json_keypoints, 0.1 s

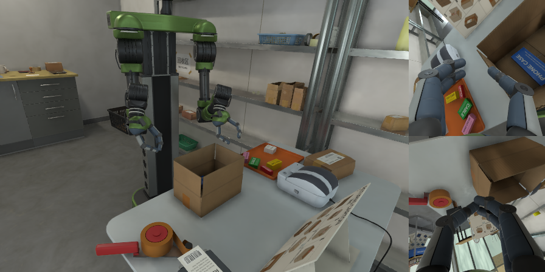R 509 -273 257, 45 38 -81, -20 92 33, 0, tips 0 -4 144, 12 4 146, -12 6 146. L 558 84 248, 76 9 -64, -37 -75 -54, 39, tips 0 29 145, 12 -28 146, -12 -28 146. Base. Camera 1298 -577 666, -76 52 -39, 55 84 4
{"right": {"points": [454.8, -318.8, 354.0, 511.0, -282.1, 254.0, 507.0, -263.6, 260.6], "thumb": [0.0, -4.3, 144.2], "index": [11.5, 3.5, 146.3], "middle": [-11.5, 5.9, 145.9]}, "left": {"points": [466.6, 73.4, 324.9, 546.8, 61.9, 231.5, 568.8, 106.6, 263.9], "thumb": [0.0, 28.7, 145.2], "index": [11.5, -27.9, 146.5], "middle": [-11.5, -27.9, 146.3]}, "base": [0.0, 0.0, 0.000]}

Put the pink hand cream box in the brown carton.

{"right": {"points": [455.0, -318.8, 353.9, 511.2, -282.3, 253.9, 507.2, -263.8, 260.4], "thumb": [0.0, -3.3, 144.1], "index": [11.5, 2.2, 145.5], "middle": [-11.5, 5.8, 145.9]}, "left": {"points": [445.2, 110.0, 309.8, 537.1, 94.6, 228.5, 562.1, 126.0, 272.7], "thumb": [0.0, 28.7, 144.9], "index": [11.5, -27.6, 146.1], "middle": [-11.5, -27.2, 145.9]}, "base": [0.0, 0.1, 0.000]}
